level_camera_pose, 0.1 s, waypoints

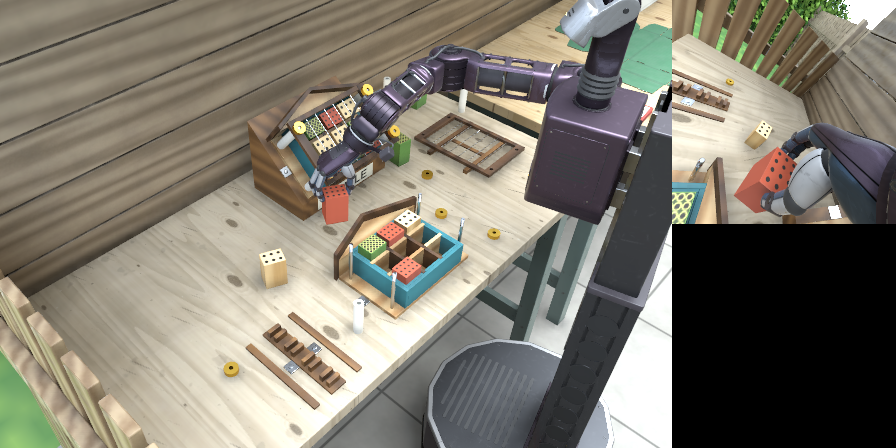R -7 885 1064, 0 100 0, -97 0 -25, 44, tips 12 10 105, 19 66 106, 5 66 105, -8 35 48, -18 34 44. Base. Camera 1076, 0 67 74, 100 0 0
R498721516500600500403500475044t500500500i500500500m500500500r500500500l500500500 B500500500

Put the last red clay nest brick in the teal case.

R498721516500600501403500476029t501518497i499490499m500490498 B503472508
